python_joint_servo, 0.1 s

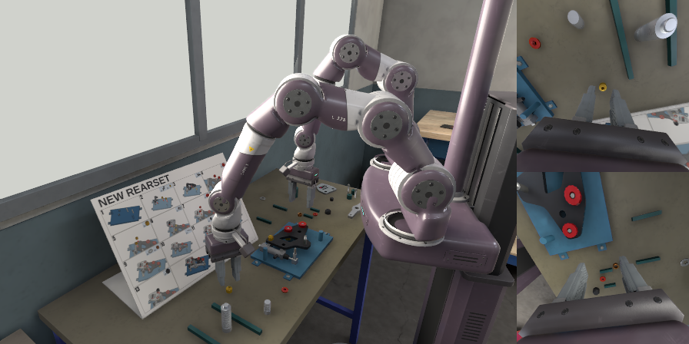R joints -9 10 42 113 3 15 119, 335 -143 92, 0 2 -100, 92 -39 0, 59. L joints 6 36 30 87 -1 27 -56, 465 233 51, 0 0 -100, 77 64 0, 29. Torso joints 737. Base. Camera 228 864 623, 23 -89 -39, -97 -25 0
right.servo_j([-0.154, 0.166, 0.737, 1.978, 0.059, 0.256, 2.071])
right.gripper.move(0.059)
left.servo_j([0.106, 0.634, 0.517, 1.522, -0.010, 0.469, -0.972])
left.gripper.move(0.029)
torso.move(0.737)
base.move(0.000, 0.000, 0.000)

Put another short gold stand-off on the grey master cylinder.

right.servo_j([0.058, 0.146, 0.764, 2.025, 0.035, 0.205, 1.936])
right.gripper.move(0.062)
left.servo_j([0.108, 0.633, 0.518, 1.523, -0.010, 0.467, -0.973])
